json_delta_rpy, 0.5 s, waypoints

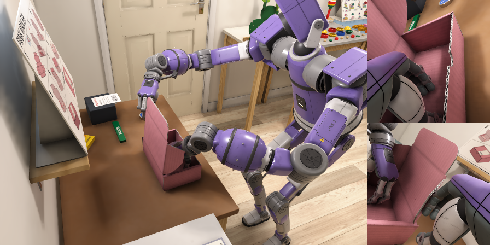R 636 -155 925, 24 34 -91, 51 75 42, 29, tips 15 24 124, 23 67 125, 6 70 125, -10 41 66. L 596 32 818, 0 0 -100, -50 86 0, 38, tips 15 -20 125, 24 -73 126, 7 -73 125, -10 -40 66. Base. Camera 891 691 1538, -35 -73 -59, -91 41 2

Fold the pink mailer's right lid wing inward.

{"right": {"position": {"x": -11.2, "y": 63.3, "z": -0.5}, "rotation": {"roll": 0.2, "pitch": 0.0, "yaw": -5.1}, "grip": 0.32, "thumb": {"thumb_x": -0.4, "thumb_y": 0.3, "thumb_z": -0.1}, "index": {"index_x": 1.1, "index_y": 3.2, "index_z": 0.0}, "middle": {"middle_x": -0.1, "middle_y": -0.2, "middle_z": -0.5}, "ring": {"ring_x": 0.0, "ring_y": 0.0, "ring_z": 0.1}}, "left": {"position": {"x": -1.4, "y": 1.0, "z": -13.1}, "rotation": {"roll": 0.1, "pitch": 0.2, "yaw": 0.0}, "grip": 0.37, "thumb": {"thumb_x": 0.9, "thumb_y": -5.4, "thumb_z": -1.0}, "index": {"index_x": -0.3, "index_y": -2.2, "index_z": -0.3}, "middle": {"middle_x": -1.0, "middle_y": -1.4, "middle_z": 0.0}, "ring": {"ring_x": 0.0, "ring_y": 0.3, "ring_z": -0.7}}, "base": {"forward": 0.0, "left": 0.2, "turn_left": 0.0}}
